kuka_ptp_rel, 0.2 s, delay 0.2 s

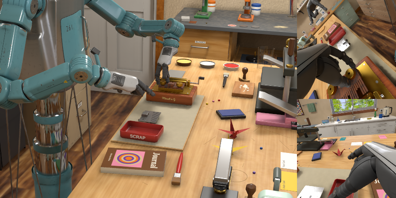R joints -2 33 11 120 64 -61 32, 438 -250 182, 15 74 -65, 99 -16 5, 72, tips 15 -12 123, 16 106 124, 6 44 75. L joints 42 33 -42 90 79 -79 -54, 444 139 93, 0 -1 -100, 0 100 0, 6, tips 0 -32 125, 32 -60 126, 6 -44 72. Torso joints 425. Base. Camera 843 -1717 755, -22 90 -36, 97 25 2

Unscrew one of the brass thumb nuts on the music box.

R: GRIP(71.5)
L: PTP_REL {A1 -0.01, A2 0.03, A3 0.00, A4 0.06, A5 0.01, A6 0.01, A7 0.02}
L: GRIP(0.0)
L: SET_thumb({thumb_x 1.8, thumb_y 1.0, thumb_z 0.5})
